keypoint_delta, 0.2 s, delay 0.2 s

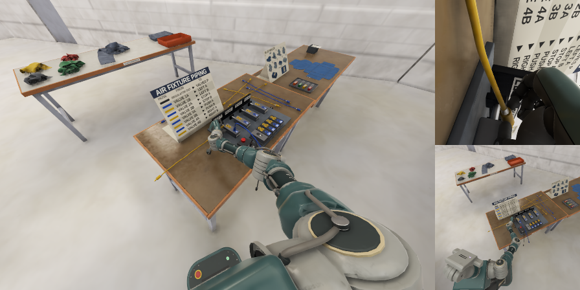R 29 653 685, 59 46 66, -68 -16 72, 8, tips 17 30 106, 18 63 108, 6 43 74, -10 41 66, -21 39 60. Base. Head -23 50. Camera 1561, 0 77 63, 100 0 0

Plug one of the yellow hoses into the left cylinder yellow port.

R500500500495499505506501494t500505500i501492500m500500500r500500500l500500500 B500500500 E500499
